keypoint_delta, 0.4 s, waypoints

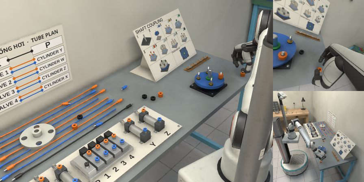R 520 828 1398, -1 100 -1, -28 1 96, 19, tips 24 38 155, 24 95 156, 9 61 105, -14 57 94, -31 57 83. Base. Camera 880, -2 56 83, 100 4 0

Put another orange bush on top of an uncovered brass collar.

R538515524501501503501501503t500500500i500500500m500501500r500500500l501499501 B500500500
